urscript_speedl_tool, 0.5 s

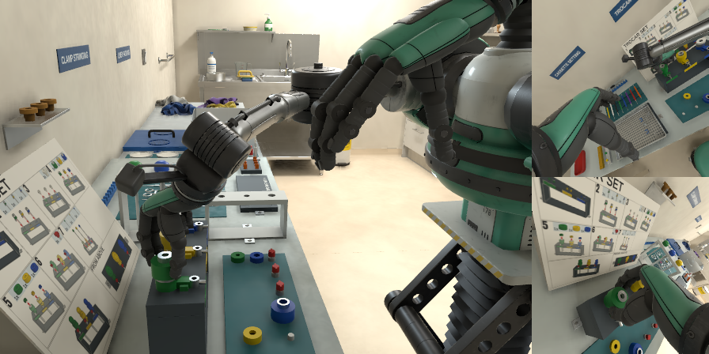R -137 324 565, -1 100 0, -68 -1 73, 36, tips 16 21 124, 24 72 125, 6 72 126, -10 43 56, -22 42 51. L 111 104 392, 0 100 0, 99 0 11, 96, tips 15 12 123, 21 -106 124, 4 -106 125, -13 -107 122, -28 -104 102. Base. Camera 483, 1 32 95, 100 -2 0

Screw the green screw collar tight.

speedl(in_tool([0.001, 0.000, -0.001, 0.00, 0.00, -0.23]), a=5) # right
rq_move(152) # right
set_thumb([-0.002, -0.016, 0.002]) # right
set_index([0.001, 0.012, 0.002]) # right
set_middle([0.000, 0.013, 0.002]) # right
set_ring([0.001, 0.000, 0.000]) # right
set_little([0.000, 0.000, 0.000]) # right
speedl(in_tool([0.000, 0.000, 0.000, 0.00, 0.00, 0.00]), a=5) # left
rq_move(0) # left
set_thumb([0.000, 0.000, 0.000]) # left
set_index([0.000, 0.000, 0.000]) # left
set_middle([0.000, 0.000, 0.000]) # left
set_ring([0.000, 0.000, 0.000]) # left
set_little([0.000, 0.000, 0.000]) # left
set_base([0.000, 0.000, 0.000])
